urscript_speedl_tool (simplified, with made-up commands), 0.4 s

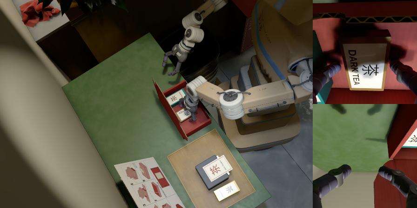R -166 1549 738, -61 71 -35, 49 -1 -87, 40, tips 0 -28 146, 0 28 146. L -86 1668 542, -25 96 -8, 50 6 -87, 72, tips 0 45 146, 0 -44 147. Base. Camera 2549, -13 93 33, 99 14 0

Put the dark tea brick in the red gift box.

right: speedl(in_tool([-0.001, 0.003, 0.000, 0.00, 0.00, 0.00]), a=5)
right: rq_move(173)
right: set_thumb([0.000, 0.000, 0.000])
right: set_index([0.000, 0.000, 0.000])
left: speedl(in_tool([-0.008, -0.015, -0.032, 0.68, 0.00, -0.19]), a=5)
left: rq_move(109)
left: set_thumb([0.000, 0.000, 0.000])
left: set_index([0.000, 0.000, 0.000])
set_base([0.000, 0.000, 0.000])
